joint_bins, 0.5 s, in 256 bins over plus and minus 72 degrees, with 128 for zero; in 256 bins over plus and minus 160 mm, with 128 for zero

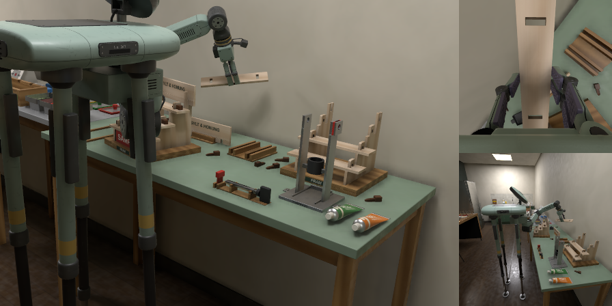R joints -62 109 58 104 84 97 5, 739 42 270, 47 1 -88, -70 -61 -38, 57. Torso joints 616. Base. Camera -821 -1164 594, 75 58 -31, 62 -78 6

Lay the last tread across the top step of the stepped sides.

128 128 128 128 128 128 128 102 128 136 50 128
